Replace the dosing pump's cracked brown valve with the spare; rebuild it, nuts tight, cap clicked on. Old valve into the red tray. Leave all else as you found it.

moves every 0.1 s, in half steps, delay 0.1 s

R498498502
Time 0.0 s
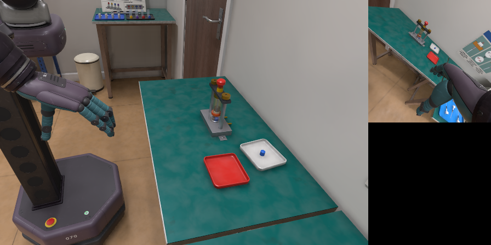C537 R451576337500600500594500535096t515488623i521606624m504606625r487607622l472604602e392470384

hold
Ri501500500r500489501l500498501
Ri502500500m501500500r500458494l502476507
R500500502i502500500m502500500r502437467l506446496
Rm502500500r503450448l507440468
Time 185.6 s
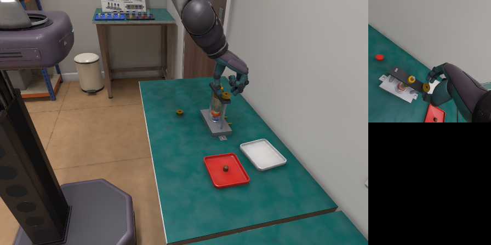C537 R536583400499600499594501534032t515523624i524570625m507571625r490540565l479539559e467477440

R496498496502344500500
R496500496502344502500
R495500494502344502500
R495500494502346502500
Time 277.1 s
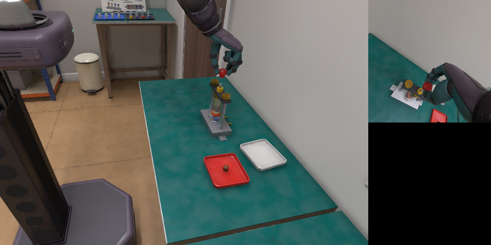C537 R533573412500600500597500523019t515529624i524563625m506563625r490542556l478541551e454468448

hold
R498500498
hold
R498502498
R498512498
R498526498
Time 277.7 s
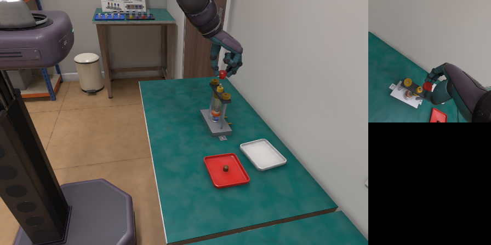C537 R533574412500600500597500523019t515529624i524563625m506563625r490542556l478541551e455469448

R498532498
R498530498
R498520498
R498510498500500500500
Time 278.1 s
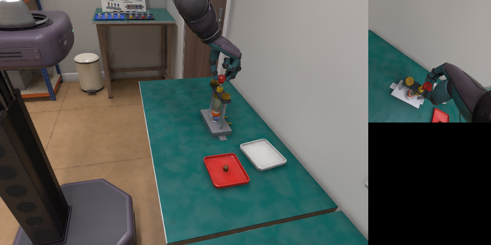C537 R533578412500600500597500524019t515529624i524563625m506563625r490542556l478541551e457472449

hold
hold
hold
R498504498t502526490i497485494r500501500l500500499
R498508498
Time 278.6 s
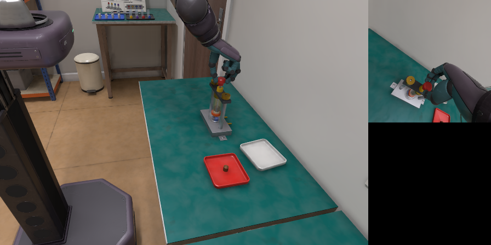C537 R533579412500600500597500524019t515529624i524563625m506563625r490542556l478542551e457472449

R498512498
R500512498
R500512498
R498512498
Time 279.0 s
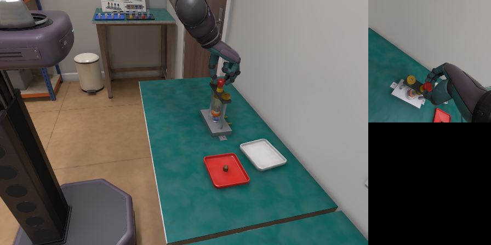C537 R533581412500600500597499523019t515528624i523563625m506563625r490543556l478541551e458473449

R498512498
hold
hold
R496496496
R496480496e490488501
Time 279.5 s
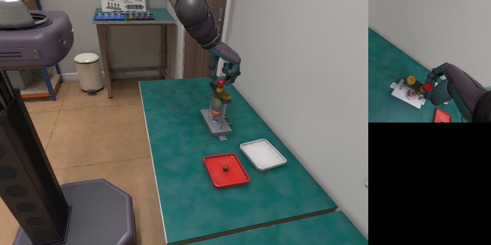C537 R533581412501600500597499523019t515528624i523562625m506563624r490543556l478541551e458474449

R498460496e482476498
R498444498
R498444498
R498454496
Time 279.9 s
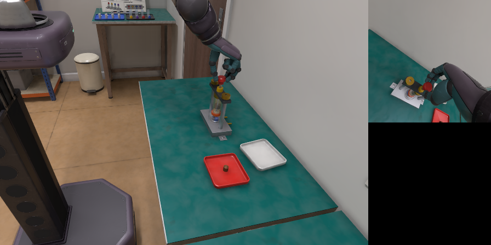C537 R533576412500600500597500524019t515528624i523563625m506563625r490543556l478541551e455469448

R498472498
R498484498
hold
hold
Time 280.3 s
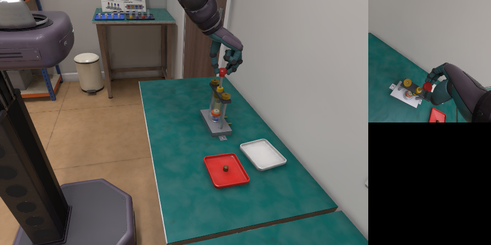C537 R533572412500600500597500524019t515528624i523563625m506563625r490543556l478541551e453467448

hold
R500506498
R500520498
R498536498
R498548498
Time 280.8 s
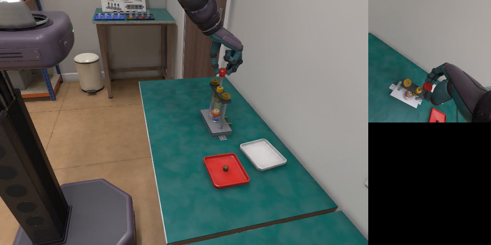C537 R533573412500600500597500523019t514528624i523563625m506563625r490543556l478541551e454468448

R498546498
R498536496
R498522496
hold
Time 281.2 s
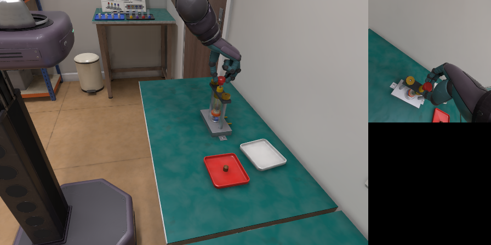C537 R533580412500600500597500523019t514528624i523563625m506563625r490543556l478541551e457473448

R498504498
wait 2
Rt502521493i498490497m500491497
Rt501507498i499497499m500497499
Rt500499500i500501500m500501500
Rt500497500i500503500m500503500
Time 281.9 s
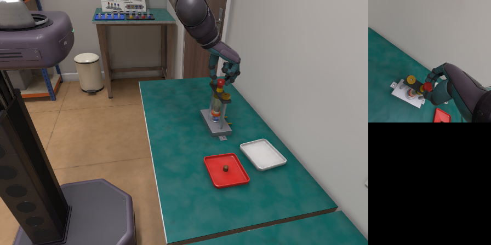C537 R533581412500600500597500524021t514528624i523564625m506564625r490543556l478541551e458473448

Rt500495500i500504500m500505500
Rt500487500i500515500m500515500r500498503l500499503
Rt501489500i500512500m500513500r500497504
R500498498t501494500m500508500r500498506l501498506
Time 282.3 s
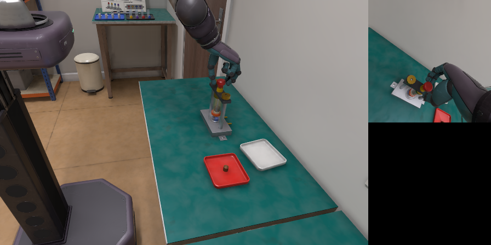C537 R533581412500600500597500524034t514521624i523570625m506571625r490542557l478541551e458473448

Rl501499503
hold
R498494498t500495500i500505500m501505500r500500502l500500502
R498478498t500489500i500511500m501511500r500500502e492490503
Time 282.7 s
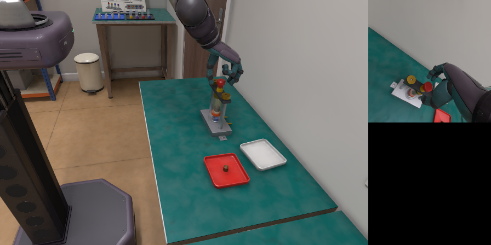C537 R533581412500600500597500524048t515515624i523578625m506579625r490540563l479539556e458473448

R496454496r500500502e480472500
R487422493r500500502l500500502e463448494
R473398489e444426486
R446390480l501500501e427410479
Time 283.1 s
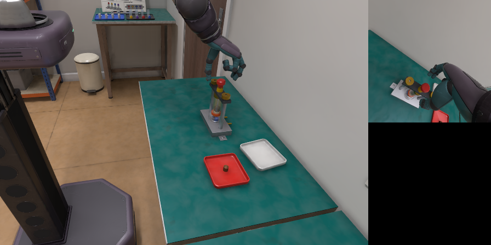C537 R532576412500600500597500524069t515505624i523589625m507589625r490540565l478539558e455469448

R418394470e417406476
R396414463e413410473
R387432457e414420469
R396452463
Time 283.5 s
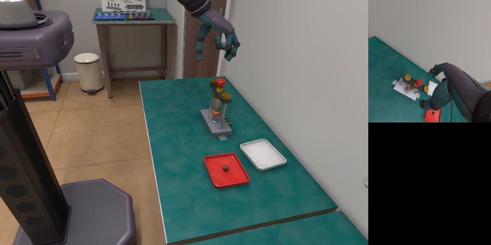C537 R520558408501600500597499523070t515504624i523589625m507590625r490540566l479539559e439452444

R414466469
R444480480
hold
hold
